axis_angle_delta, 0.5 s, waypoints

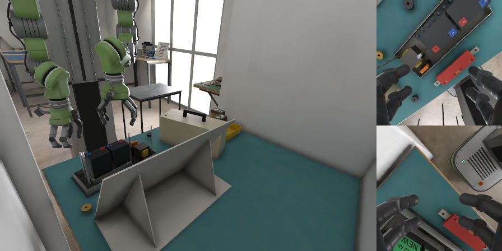R 330 -218 91, -1 0 -100, -75 66 0, 54, tips 18 -35 135, 18 35 135, -18 35 135, -18 -35 135. L 430 -58 178, 0 0 -100, -67 -75 0, 85, tips 18 50 146, 18 -51 146, -18 -51 146, -18 51 146. Base. Camera 1054 -349 494, -59 67 -45, 72 69 7

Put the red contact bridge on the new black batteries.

right position: 0.0 0.0 0.0; rotation: -0.70 0.72 -0.02 0.1; thumb: 0.0 0.0 0.0; index: 0.0 0.0 0.0; middle: 0.0 0.0 0.0; ring: 0.0 0.0 0.0
left position: -2.8 -0.4 -4.0; rotation: 0.00 -0.01 1.00 54.5; gripper: 8.2; thumb: 0.0 -0.1 0.0; index: 0.0 0.2 0.0; middle: 0.0 0.2 0.0; ring: 0.0 -0.2 0.0
base: 0.0 0.0 0.0
